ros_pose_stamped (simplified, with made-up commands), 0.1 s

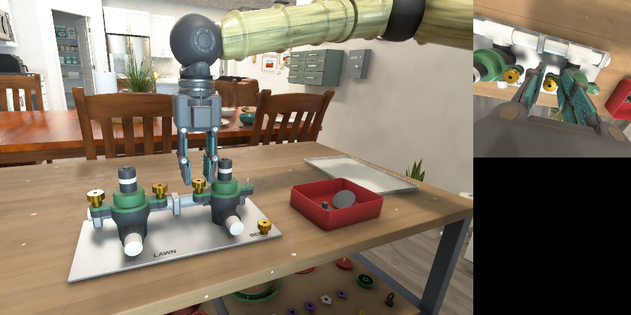R 662 216 917, 0 0 -100, -25 -97 0, 31. Camera 221 424 1105, 79 -53 -31, -55 -83 4
pose: {position: {x: 0.6615, y: 0.2159, z: 0.9174}, orientation: {x: -0.992, y: 0.125, z: 0.002, w: 0.001}}
gripper: {position: 0.0313}

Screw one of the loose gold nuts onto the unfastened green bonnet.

pose: {position: {x: 0.6617, y: 0.2224, z: 0.9189}, orientation: {x: -0.995, y: -0.101, z: 0.003, w: 0.000}}
